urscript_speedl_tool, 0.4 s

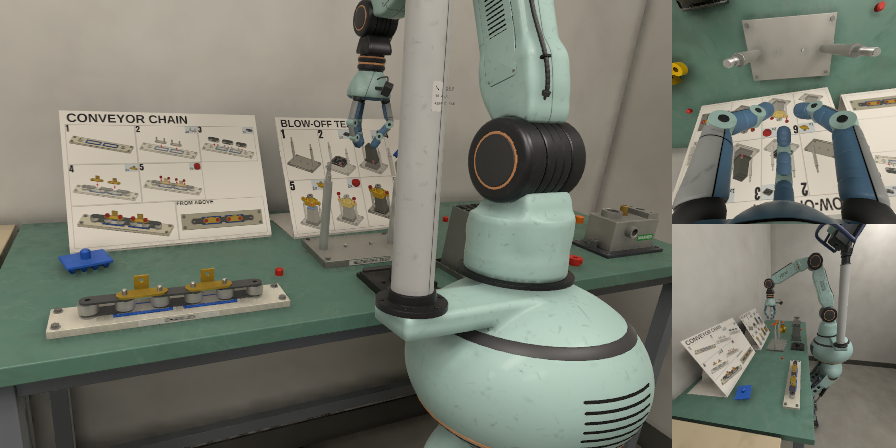R 75 153 1090, 0 100 -3, -98 0 17, 27, tips 0 -22 147, 18 11 146, -18 10 146. Base. Camera 394, 2 31 95, 100 -7 0

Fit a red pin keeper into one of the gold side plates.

speedl(in_tool([-0.195, -0.194, 0.063, 0.00, -0.01, 0.03]), a=5)
rq_move(207)
set_thumb([0.000, 0.000, 0.000])
set_index([0.000, 0.000, 0.000])
set_middle([0.000, 0.000, 0.000])
set_base([0.000, 0.000, 0.000])
